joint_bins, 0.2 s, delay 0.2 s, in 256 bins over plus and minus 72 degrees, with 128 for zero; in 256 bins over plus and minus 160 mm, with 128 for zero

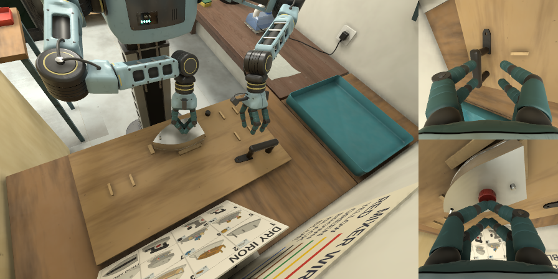R joints 79 22 -98 115 -126 95 -149, 417 -46 904, 39 -17 -91, 44 90 2, 0, tips 18 -6 129, 19 4 129, -19 5 131, -19 -5 131. L joints 88 51 -100 111 -118 65 -120, 532 171 934, 44 -6 -90, -89 12 -44, 38, tips 19 27 131, 19 -27 131, -19 -27 131, -19 27 131. Torso joints 711. Base. Camera 803 -249 1507, -42 36 -83, 49 86 13

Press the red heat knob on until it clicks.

130 129 130 131 131 131 128 0 128 128 128 128 128 128 128 128 128 128 128 128 128 128 128 129 128 128 129 86 128 128 128 128 128 128 128 128 128 128 128 128 128 128 128 128
